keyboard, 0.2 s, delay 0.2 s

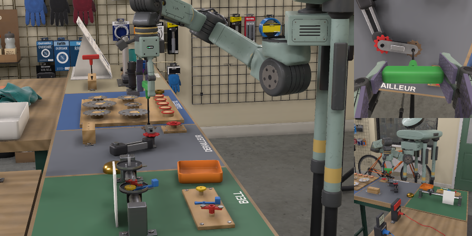R -86 301 1632, 0 100 0, -28 0 96, 73. Base. Camera 452, 0 23 97, 100 1 0

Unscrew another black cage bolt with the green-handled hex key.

> q26 x10
